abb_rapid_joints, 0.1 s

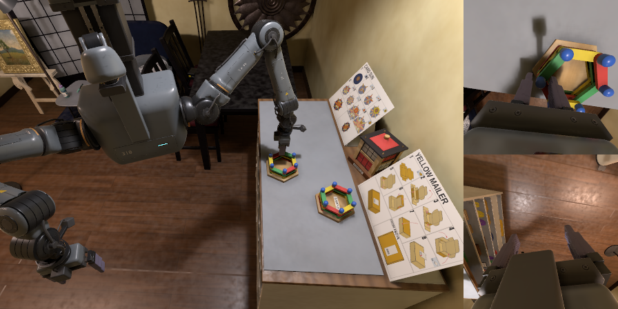R joints 132 38 -122 110 -75 29 156, 463 -223 278, 0 0 -100, 0 -100 0, 94. L joints 18 134 -92 125 -17 8 -24, 48 599 79, -1 0 -100, 94 -34 -1, 34. Torso joints 525. Base. Camera 804 153 1011, -65 16 -75, 28 96 -4
T_ROB_R: MoveAbsJ [131.9,37.8,-122.3,109.8,-75.1,28.6,156.5], vmax, fine, tool0;
T_ROB_R: g_MoveTo 94.0;
T_ROB_L: MoveAbsJ [18.2,133.9,-91.9,125.0,-17.5,7.9,-23.8], vmax, fine, tool0;
T_ROB_L: g_MoveTo 33.8;
Set_torso [524.5];
Set_base [0.0,0.0,0.0];

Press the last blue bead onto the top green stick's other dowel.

T_ROB_R: MoveAbsJ [131.9,37.8,-122.3,109.8,-75.0,28.6,156.5], vmax, fine, tool0;
T_ROB_L: MoveAbsJ [18.0,135.9,-91.0,125.7,-18.0,9.2,-23.7], vmax, fine, tool0;
Set_base [-0.1,0.0,0.0];
